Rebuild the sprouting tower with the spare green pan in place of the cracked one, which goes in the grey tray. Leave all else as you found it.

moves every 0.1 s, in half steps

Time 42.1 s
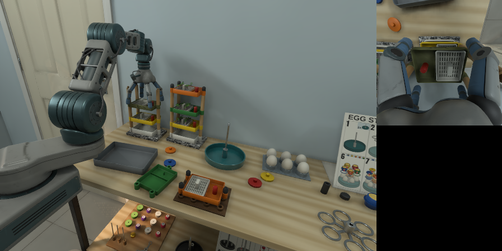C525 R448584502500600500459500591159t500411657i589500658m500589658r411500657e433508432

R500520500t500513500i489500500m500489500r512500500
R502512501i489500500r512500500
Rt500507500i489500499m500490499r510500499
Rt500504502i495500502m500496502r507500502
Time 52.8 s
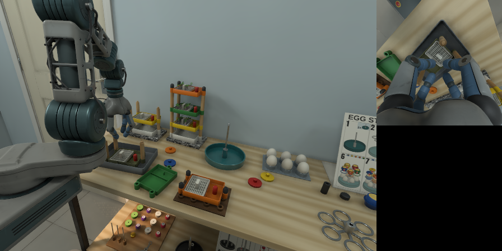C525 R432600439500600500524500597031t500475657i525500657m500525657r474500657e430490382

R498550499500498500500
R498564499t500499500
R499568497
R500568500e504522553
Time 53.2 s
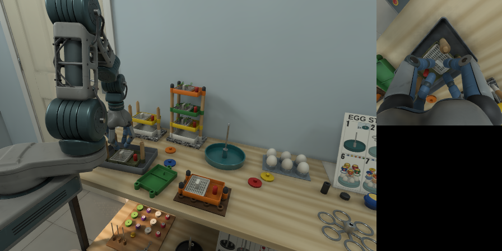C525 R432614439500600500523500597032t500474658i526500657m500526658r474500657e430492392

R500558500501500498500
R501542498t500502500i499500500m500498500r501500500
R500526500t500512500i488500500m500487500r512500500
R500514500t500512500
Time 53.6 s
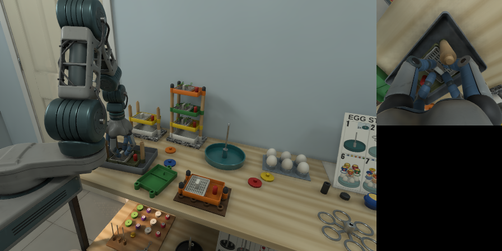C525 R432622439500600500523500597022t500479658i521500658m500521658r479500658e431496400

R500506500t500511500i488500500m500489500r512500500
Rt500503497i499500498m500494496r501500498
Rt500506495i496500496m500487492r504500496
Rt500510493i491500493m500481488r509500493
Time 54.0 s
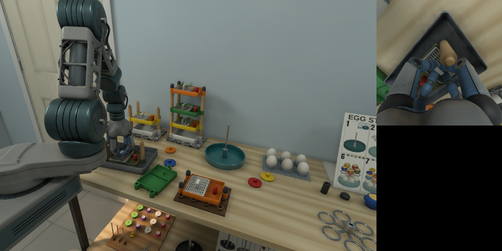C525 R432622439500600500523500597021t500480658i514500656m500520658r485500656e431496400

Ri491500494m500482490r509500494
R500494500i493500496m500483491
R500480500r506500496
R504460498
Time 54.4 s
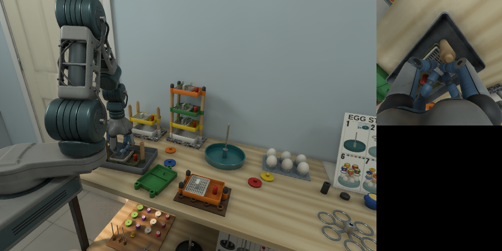C525 R432620439500600500523500597020t500481657i513500655m500520658r486500655e431495399

R507442497
R508428498
R508420498
R507426497
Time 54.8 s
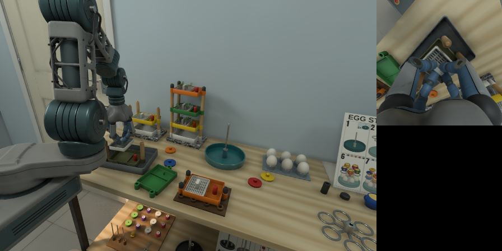C525 R434604438500600501523499597020t500481657i513500655m500520658r486500654e431491386

R505442496497498501500
R507460485497492501500
R512474474500482500500
R518482462500474500500
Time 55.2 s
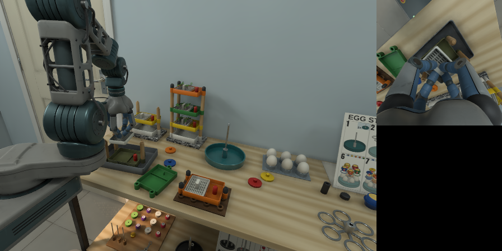C525 R436596434500600500513499599020t500481657i513500655m500520658r486500654e431490376

R521488457500468500500
R523494453498464499500
R528498449498462499500
R533502450500464500500i495500497m500482491r505500498
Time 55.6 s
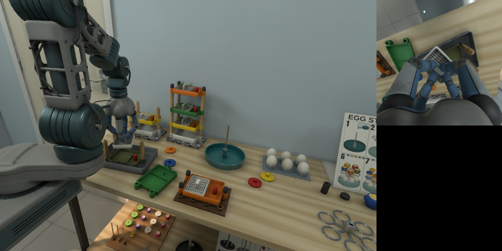C525 R441595423500600500486500599020t500481657i513500655m500520658r486500654e431489365

R537506450500464500500
R542512451498462499500e507500471
R543518452497462501500
R545522453500462500500
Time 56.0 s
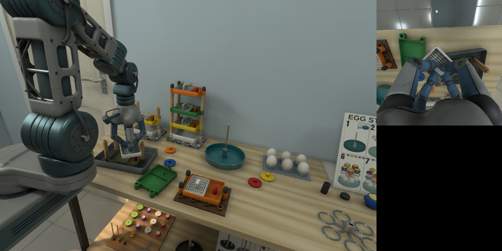C525 R450598412500600500459500591020t500481657i513500655m500520658r486500655e432489359

R548526462500464500500
R552530464500464500500
R551532466500462500500
R547534471500462500500
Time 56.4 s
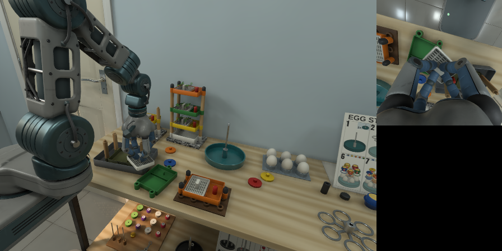C525 R461605405499600500435499576020t500481657i513500655m500520658r486500655e435490359

R544536476499462497500
R542538480499464497500
R540538483501468498500
R532536487501476498500m500482490
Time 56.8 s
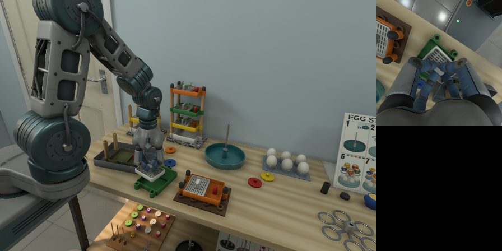C525 R470613401499600500418500557020t500481657i513500655m500520658r486500655e441492364

R520532491500484500500e523518513
R509522497500492500500
R504510498
hold
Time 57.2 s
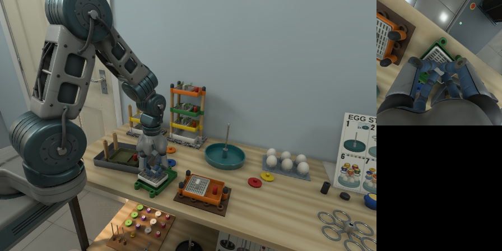C525 R472617400499600500415499553020t500481657i513500655m500520658r486500655e445495366

hold
hold
R500502500
R500506500
R501508498
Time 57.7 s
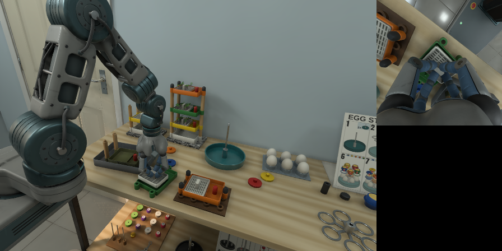C525 R472618400499600500415500553020t500481657i513500655m500520658r486500655e445495366

R501510498
R500510500t500511495i496501498m499481490r504501498
R500510500
R500508500
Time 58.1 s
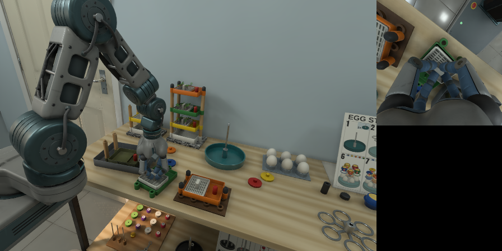C525 R472620400499600500415500553020t500481657i513500655m500520658r486500655e446496368

R500508500
R500510500
R500510500
R500510500
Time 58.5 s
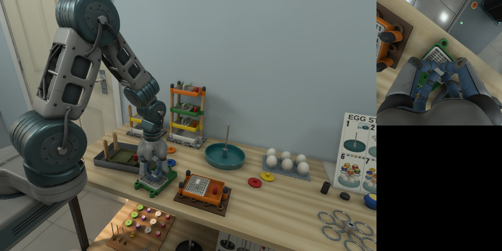C525 R473622400499600500415500553020t500481657i513500655m500520658r486500655e447497369

R500510500
hold
R500502500
hold
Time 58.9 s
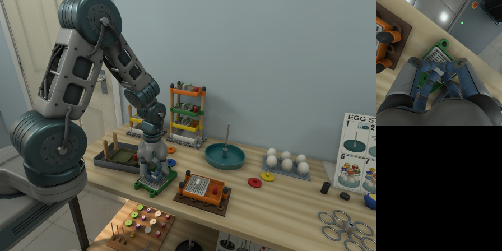C525 R472624400499600500415500553020t500481657i513500655m500520658r486500655e448497370

hold
Ri496501498m499482490r503501498
Rt500505498i498500499m500491496r502500499
R500498500t500499500i501500500m500501500r499500500
Rt500497500i502500500m500502500r498500500
R500498500t500496500i504500500m500504500r496500500
R500490500t500495500i507500501m500505500r493500501
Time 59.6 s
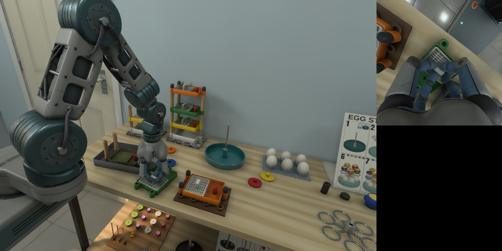C525 R472623400499600500415500553026t500478657i516500655m500523658r484500655e448497370

R500478500t500501500i503500502m500499500r497500502
R497468501i503500502r498500502
R496460507500502500500
R488454518500508500500r499500501
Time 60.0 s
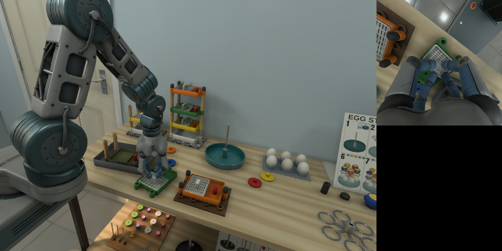C525 R472617400500600500416500554025t500478657i520500657m500522658r480500657e444495366

R477448532500514500500i501500501
R466444549500518500500
R457442563500524500500
R450444570499526502500i501500500
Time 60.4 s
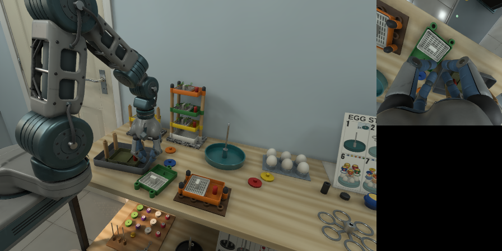C525 R465605410500600501424500565024t500479657i521500658m500522658r479500658e437491364

R446450575499526502500
R446462575500526500500
R450474573500524500500
R457488563499522502500
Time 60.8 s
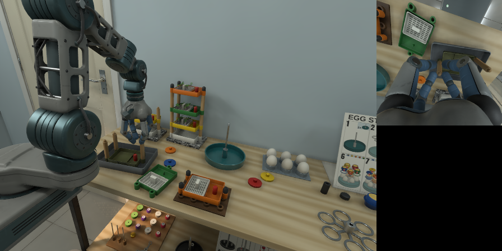C525 R454596426501600500438500578024t500479657i522500658m500522658r479500658e435490369

R465502551499520502500
R473512537502516501500
R482516524502510501500
R492512512
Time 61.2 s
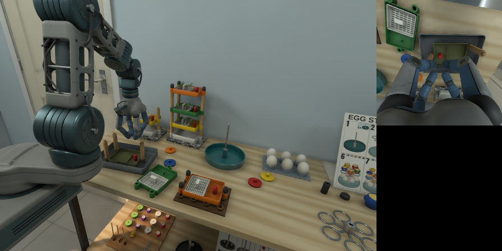C525 R448598434500600500448500585024t500479657i522500658m500522658r479500658e435491377

R498504503
hold
hold
R500520500
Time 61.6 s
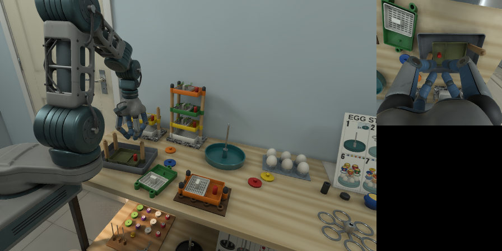C525 R447598435500600500448500585024t500479657i522500658m500522658r479500658e435491377

R500540500
R500556500
R498566499e509518537
R500568500501500498500e509524537
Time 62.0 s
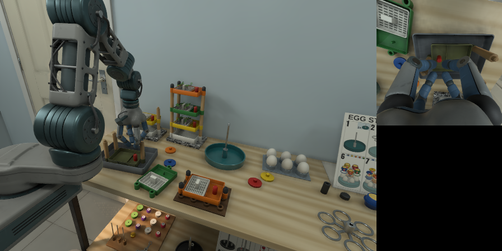C525 R447610435500600500448500585024t500479657i522500658m500522658r479500658e436494384

R500564500
R500550500
R500536500t500505500i494500500m500494500r505500500
R501520498i490500500
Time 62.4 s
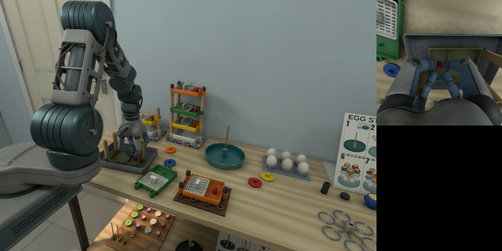C525 R447621435500600500448500585022t500479658i521500658m500521658r480500658e438498392

R501510498t500505500i495500500m500494500r505500500
R500504500t500505500i494500500m500494500r505500500
Rt500501500i497500499m500497499r502500499
Rt500504498i491500496m500492496r508500496
Rt500508495i486500492m500486492r513500492
R500500500t500510494i483500490m500484490r516500491
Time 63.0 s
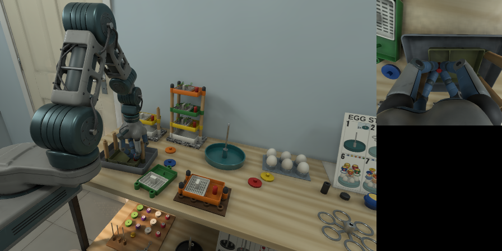C525 R447622435500600500448500585012t500484657i515500658m500516658r484500658e438499393

R500490500i484500491m500485491
R500476500
R500458500r515500492
R500442500
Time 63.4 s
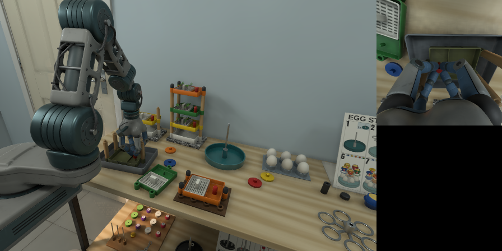C525 R447617435501600500448500585011t500485657i514500657m500515657r484500657e437497389

R500432500
R498428499
R499438497
R500454493
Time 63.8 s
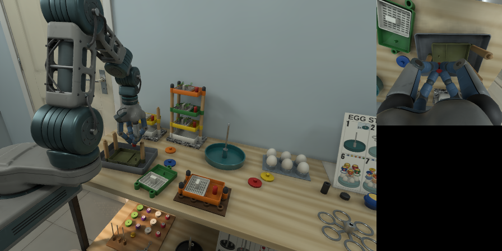C525 R447603435501600501448500585011t500485657i514500657m500515657r484500657e435492379

R504464476
R512470460
R531486449
R551506447
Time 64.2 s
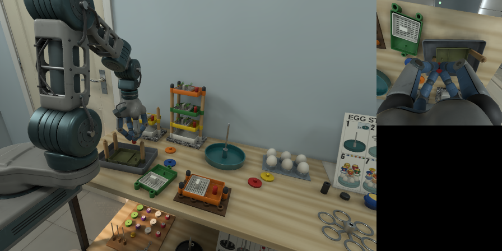C525 R451596427501600501448500585011t500485657i514500657m500515657r484500657e434490369

R568526451
R578538458
R582548465
R581552471
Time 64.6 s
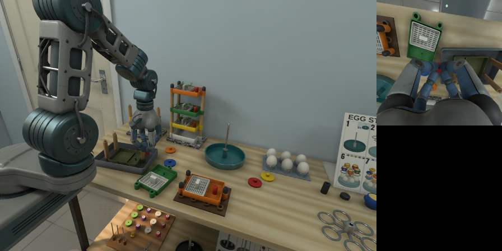C525 R467604418500600500448500585011t500485657i514500657m500515657r484500657e440492370

R572552478
R559548483
R540538490
R525526495
